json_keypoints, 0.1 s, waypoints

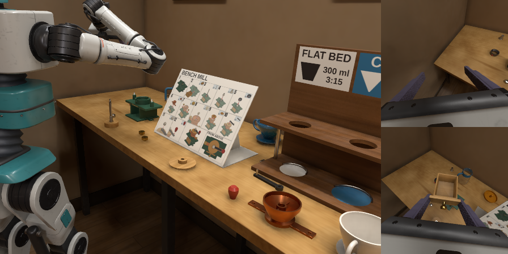R 515 -174 310, 64 -4 -77, -6 -100 0, 87. L 557 258 249, 70 3 -71, 5 -100 0, 128. Base. Camera -755 -805 492, 91 22 -34, 24 -97 3
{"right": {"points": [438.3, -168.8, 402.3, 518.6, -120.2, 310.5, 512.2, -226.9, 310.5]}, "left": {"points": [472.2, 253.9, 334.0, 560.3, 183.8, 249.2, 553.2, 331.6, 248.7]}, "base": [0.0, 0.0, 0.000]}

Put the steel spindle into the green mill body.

{"right": {"points": [437.5, -167.9, 402.2, 517.7, -123.9, 310.3, 511.7, -221.8, 310.6]}, "left": {"points": [471.2, 253.5, 333.4, 559.4, 183.2, 248.9, 552.4, 331.0, 248.2]}, "base": [0.0, 0.0, -0.213]}
